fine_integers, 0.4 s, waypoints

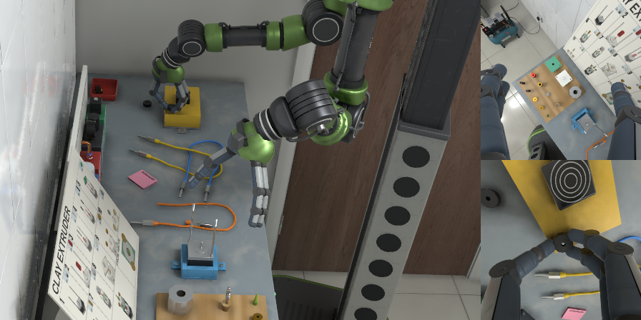R 538 -111 64, -11 -4 -99, -99 4 11, 12, tips 0 -15 143, 12 17 146, -12 13 145. L 249 584 364, 23 51 -83, 91 -42 0, 126, tips 0 75 145, 12 -74 147, -12 -74 147. Base. Camera 91 1661 1281, 10 -79 -60, -97 -21 12
53811,-11126,6386,21048,-21890,-764,1225,0,-1464,14345,1152,1665,14583,-1151,1277,14506,24863,58393,36400,-23074,-14727,-7026,12610,0,7517,14544,1152,-7408,14653,-1152,-7408,14653,0,0,0

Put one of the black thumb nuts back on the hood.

53880,-11566,6415,10350,-29138,-881,0,0,1139,13043,1151,-1154,13134,-1151,-926,13502,24904,58399,36397,-23069,-14725,-7034,12610,0,7519,14542,1152,-7410,14652,-1151,-7410,14652,13,-3,1
